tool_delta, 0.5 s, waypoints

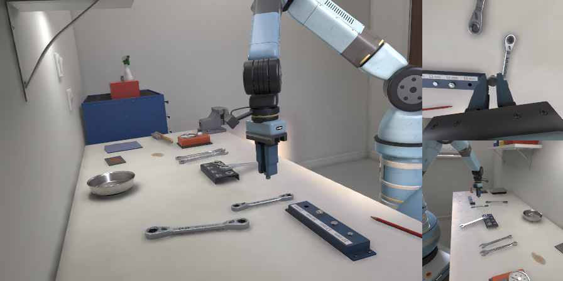R 117 264 788, 0 100 -1, -52 1 85, 19. Camera 372, -2 22 97, 100 9 0

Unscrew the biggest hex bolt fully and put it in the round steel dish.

R591666499499501551481
